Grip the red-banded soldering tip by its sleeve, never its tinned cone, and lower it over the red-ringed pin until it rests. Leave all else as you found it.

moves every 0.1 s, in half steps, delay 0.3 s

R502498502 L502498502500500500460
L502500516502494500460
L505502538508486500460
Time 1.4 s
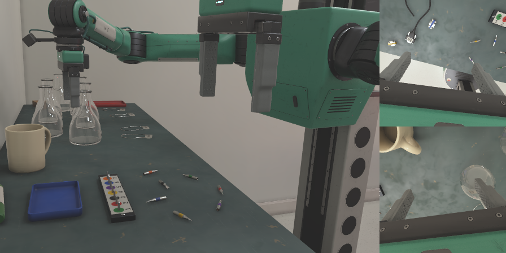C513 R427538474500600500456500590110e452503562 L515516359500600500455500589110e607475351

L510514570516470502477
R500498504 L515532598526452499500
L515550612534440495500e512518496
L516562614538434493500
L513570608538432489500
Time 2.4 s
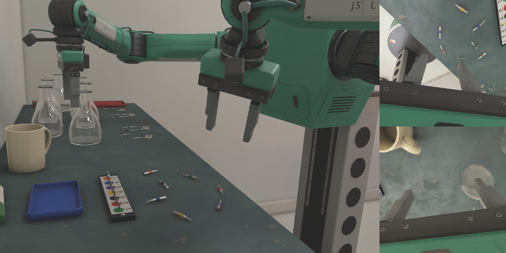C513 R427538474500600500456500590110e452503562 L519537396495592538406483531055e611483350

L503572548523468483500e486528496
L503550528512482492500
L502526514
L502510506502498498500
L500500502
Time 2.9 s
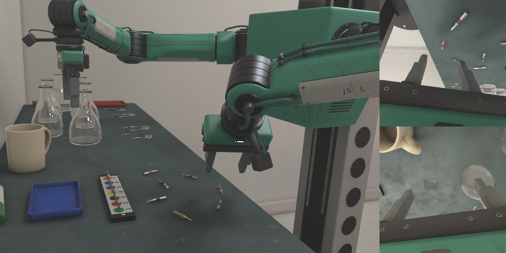C513 R427538474500600500456500590110e452503562 L520558413492579560401499488055e610491348

hold
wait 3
L502496504
hold
hold
L500502504500500500467
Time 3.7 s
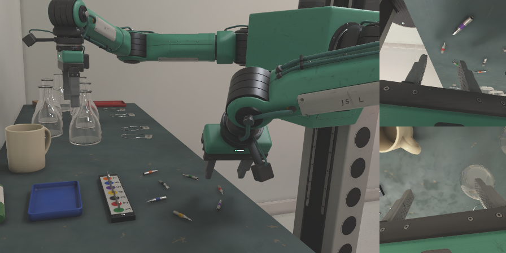C513 R427538474500600500456500590110e452503562 L520560413492579561401500486055e609492348

L499520518
L497538534
L497542534500502502500
L499534524
L500518512
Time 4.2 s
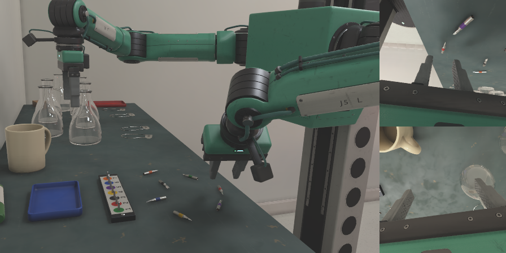C513 R427538474500600500456500590110e452503562 L520562415492579561401500486025e608492348

hold
hold
hold
L500500502
L500502502
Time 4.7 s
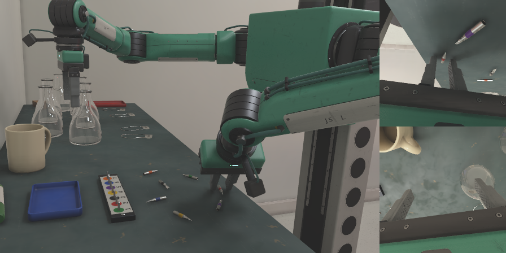C513 R427538474500600500456500590110e452503562 L520569420492579561401500487022e603495348

L502504502
L502506502
L502506502
L502498502
hold
L500498502
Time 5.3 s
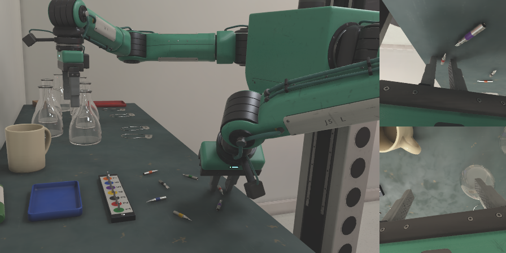C513 R427538474500600500456500590110e452503562 L520570420492579561401500487022e603495348

hold
hold
hold
L500498502498500500478
hold
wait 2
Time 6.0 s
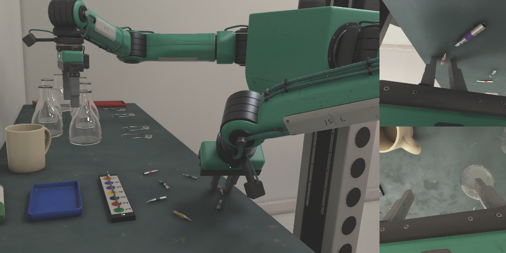C513 R427538474500600500456500590110e452503562 L520570420492579561401500487022e603495348

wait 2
L502488502
L498474500498500502500
L488458496492506512500
L476448491487512526500
L461448481475520541500
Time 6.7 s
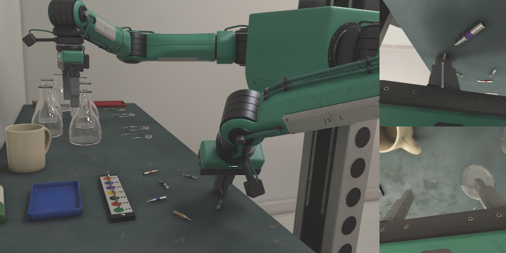C513 R427538474500600500456500590110e452503562 L520569420492579561401500487005e603495348

L451456475464526551500
L441464474456532555500e490472502
L437470470452532554500
L435476468448532550500
L433482468445532546500
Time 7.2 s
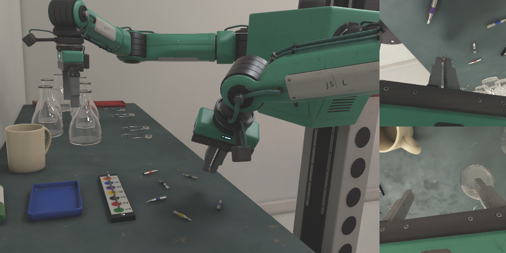C513 R427538474500600500456500590110e452503562 L512558416477584548404472503005e606491348

L433488466441532542500
L433492466437530538500
L433498466433530534500e446486508
L435502466431528530500
L437510464429526524500
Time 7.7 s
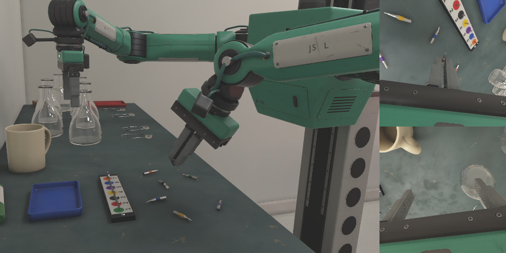C513 R427538474500600500456500590110e452503562 L494552407450584519431448550005e599486349

L443516466429524520500
L453524473436518516500
L467526483450512510500e442514514
L484524488470506505500e462510509
L496516496486502502500
